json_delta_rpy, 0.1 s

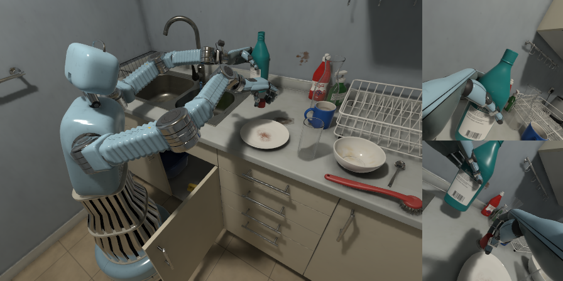R 757 28 978, 14 4 -99, 95 26 14, 32, tips 16 65 127, 25 114 127, 6 112 127, -11 108 122, -27 110 106. L 812 193 1074, 54 -74 -41, -83 -56 -8, 67, tips 16 -44 128, 24 -126 128, 6 -128 128, -12 -130 122, -27 -130 106. Camera 448 -744 1450, 8 77 -63, 98 -17 -8

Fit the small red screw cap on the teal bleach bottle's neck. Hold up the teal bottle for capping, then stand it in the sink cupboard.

{"right": {"position": {"x": 0.0, "y": -0.2, "z": 9.3}, "grip": 0.27}, "left": {"position": {"x": -0.3, "y": 0.5, "z": 9.6}, "grip": 0.48}}
